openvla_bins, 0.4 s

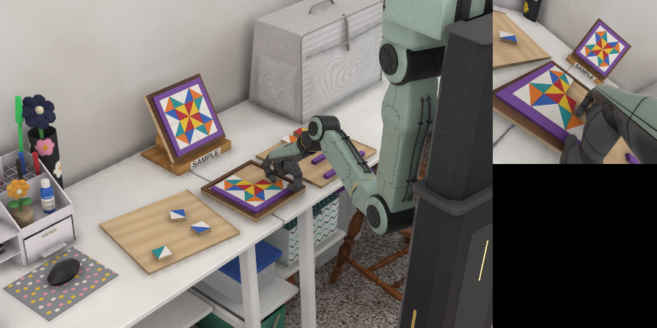R 104 63 2293, -1 85 52, -73 -36 57, 28, tips 22 23 128, 22 87 131, 8 54 76, -13 52 68. Base. Camera 1283, 1 -85 -53

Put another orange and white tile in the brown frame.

128 115 123 128 128 128 62 128 130 128 128 128 128 128 127 132 128 126 132 128 128 128
